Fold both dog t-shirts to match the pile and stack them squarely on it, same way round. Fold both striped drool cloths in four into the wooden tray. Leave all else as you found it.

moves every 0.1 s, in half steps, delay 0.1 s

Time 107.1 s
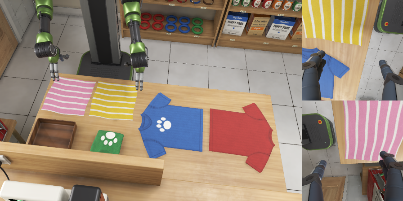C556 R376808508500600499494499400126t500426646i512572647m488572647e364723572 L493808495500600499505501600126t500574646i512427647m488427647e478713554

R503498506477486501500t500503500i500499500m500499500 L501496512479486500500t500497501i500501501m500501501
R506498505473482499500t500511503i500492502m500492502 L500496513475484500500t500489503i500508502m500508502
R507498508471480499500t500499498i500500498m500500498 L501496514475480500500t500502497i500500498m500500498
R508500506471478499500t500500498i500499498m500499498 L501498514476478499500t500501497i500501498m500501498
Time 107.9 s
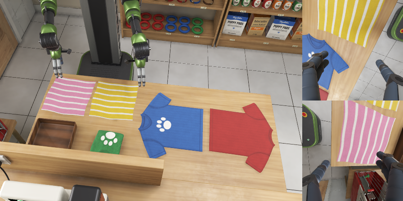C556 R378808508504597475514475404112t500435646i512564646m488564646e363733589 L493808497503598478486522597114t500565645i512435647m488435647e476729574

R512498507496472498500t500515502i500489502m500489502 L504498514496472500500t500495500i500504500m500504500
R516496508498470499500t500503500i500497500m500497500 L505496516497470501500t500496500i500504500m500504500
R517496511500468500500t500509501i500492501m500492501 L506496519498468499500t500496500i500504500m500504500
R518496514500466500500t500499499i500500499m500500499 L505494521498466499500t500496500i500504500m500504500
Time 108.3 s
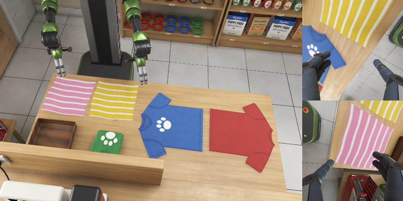C556 R381808509508596474528473408095t500444647i512557648m488557648e364734591 L494808499507597476472525593103t500560646i512440647m488440647e476731578

R520494517500464500500t500501499i500498499m500498499 L506494523500464500500t500496500i500504500m500504500
R521494520500462500500t500504500i500496500m500496500 L507494526500462500500t500496500i500505500m500505500
R525492522500460500500t500501499i500498499m500498499 L508492527500460500500t500496500i500505500m500505500
R526492523500458500500t500506500i500495500m500495500 L509494530500458500500t500496500i500505500m500505500
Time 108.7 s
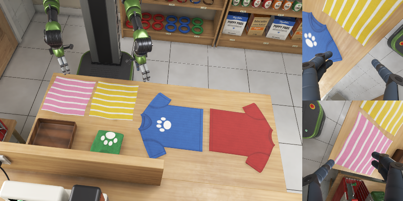C556 R384808511513596476545473415088t500447646i512553647m488553647e364735593 L495807502512597478455525586093t500555645i512445647m488445647e476733582

R527492526500456500500t500515499i500488500m500488500 L511492531498456499500t500496500i500505500m500505500
R529492527500454500500t500503500i500497500m500497500 L510492532498454499500t500495500
R528492528500454500500t500511499i500490500m500490500 L509492534498454499500t500486500i500510500m500510500
R530490529500452500500t500497500i500500499m500500499 L510490532500452500500t500496500i500503500m500503500
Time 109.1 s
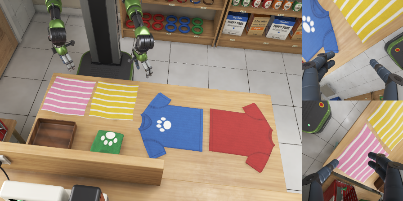C556 R388807515518596480563473428073t500456646i512545647m488545647e365736596 L497806507517597481436526573083t500549645i512450647m488450647e476735587

R532490530500452500500 L511490535500452500500t500489499i500510500m500510500
R532490530500452500500t500498500i500499500m500499500 L511490535500452500500t500501500i500501500m500501500
R533490531500452500500t500500499i500499500m500499500 L510490537500452500500t500499500i500502500m500502500
R533488531500452500500 L511488535500452500500i500501500m500501500
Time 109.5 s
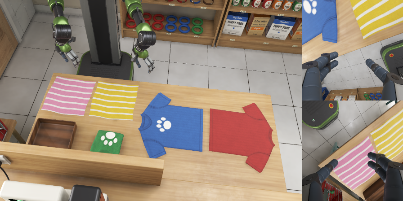C556 R393805519522596485580473446071t500456646i512543646m488543646e366737599 L499805512521597486420526554067t500541645i512457647m488457647e476737592

R532488533499452502500t500503500i500498500m500498500 L510488537500452500500i500502500m500502500
R532488533501452503500t500508500i500493500m500493500 L510488537500452500500t500499500i500501500m500501500
R532490533499452502500t500505500i500497500m500497500 L509490539500452500500t500497500i500502500m500502500
R532488533500454500500t500513498i500490499m500490499 L508490536498454499500t500490499i500507499m500507499
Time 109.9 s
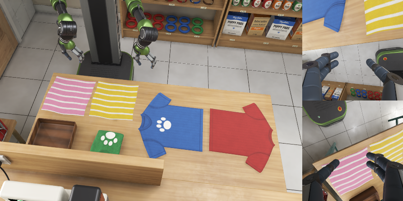C556 R399804524525597491591474468062t500461645i512539646m488539646e367738603 L501803517524597492409526532067t500542645i512458647m488458647e475739597

R531490532500454500500t500499500i500499500m500499500 L507490538498454499500t500497500i500502500m500502500
R531488532500456500500t500498500i500499500m500499500 L505488537500456500500t500489498i500509499m500509499
R531488532500456500500t500496501 L505488537500456500500t500502500i500501500m500501500
R532486530500458500500t500500501i500499500m500499500 L507486538500458500500t500501500
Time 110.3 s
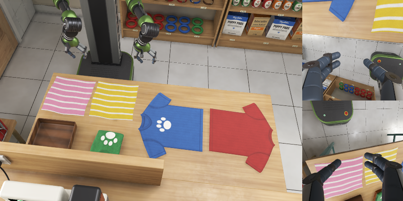C556 R404802529526597497596474491056t500463645i512536646m488536646e367739606 L502802523526597497404526509051t500533644i512464646m488464646e474740603

R532486533501456503500t500503500i500498500m500498500 L506486539500456500500t500504501i500500501m500500501
R533484536500456504500t500507499i500495500m500495500 L504484543501456503500t500500501
R536484539500454504500t500504499i500497500m500497500 L505482546500454504500t500498500i500502500m500502500
R538482540499452506500t500509498i500492499m500492499 L506480548499452506500t500491499i500506499m500506499
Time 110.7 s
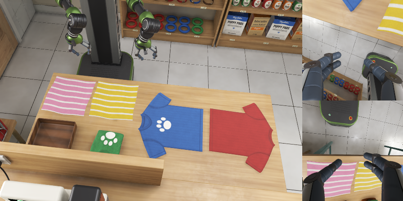C556 R409800534524597504596476513050t500467645i512534646m488534646e368740608 L503800529525597504404525487054t500536645i512465647m488465647e472741608

R540480544497450505500t500499501i500499500m500499500 L507478551497450505500t500497499i500503499m500503499
R542478545496448507500t500499501 L507478556496448507500t500490498i500508499m500508499
R541476546496448507500i500501501m500501501 L507478556496448507500t500502501i500501501m500501501
R543476547496448507500t500500501 L506476557495448509500t500502501i500500501m500500501
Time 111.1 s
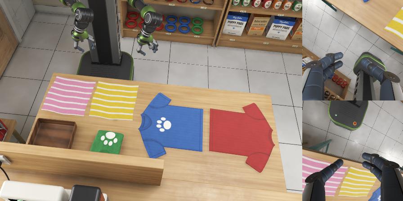C556 R415797540519598508590479539046t500468645i512531646m488531646e368740612 L504797537520598508410522462040t500528644i512470646m488470646e470742615

R542476549495448509500t500502500i500498500m500498500 L506476557495448509500i500499501m500499501
R542476549494448508500t500507499i500495499m500495499 L506474557494448508500t500500501i500501500m500501500
R542476549494450508500t500504499i500497499m500497499 L508474558494450508500t500497500i500502500m500502500
R542474549494450508500t500508498i500493499m500493499 L506474557494450508500t500493499i500506499m500506499
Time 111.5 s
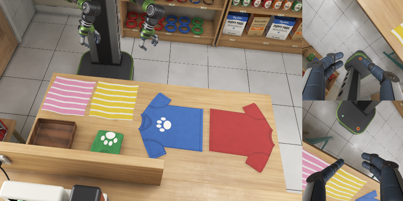C556 R422794548512599510577485562039t500472645i512528646m488528646e369741615 L505794545513599510423516438044t500531646i512470647m488470647e466742622

R540474548492452507500t500498501i500500501m500500501 L506474557492452507500t500497499i500503499m500503499
R538474547492454507500t500498501 L504476556492452507500t500500501i500501500m500501500
R538476545491456504500i500501501m500501501 L505476555491456504500t500502501
R536478544491458504500t500500501i500499500m500499500 L504476552493458505500t500500501
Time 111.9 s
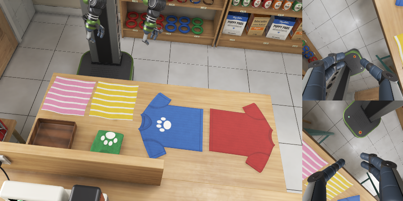C556 R428790555506600508559490580038t500473645i512527647m488527647e368741618 L506790554506599508441510420037t500527645i512473646m488473646e460742629

R532480542491460504500t500501500 L504478548491460504500t500499500i500501500m500501500
R531480539492462503500 L504480545491462504500i500501500m500501500
R529482535494466503500i500499500m500499500 L503482542492466503500i500502500m500502500
R524482531494470503500t500501500 L503482538494470503500t500499500i500501500m500501500
